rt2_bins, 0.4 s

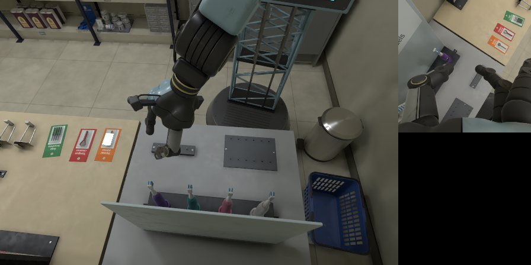R 796 -196 310, 32 -39 -87, -73 -68 4, 50, tips 0 -38 176, 30 125 157, 0 35 178, -30 124 157. Camera 1021 13 803, -48 -19 -85, -32 95 -3

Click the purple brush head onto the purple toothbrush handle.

1 128 128 128 128 128 128 172 128 128 128 128 128 128 128 128 128 128 128 128
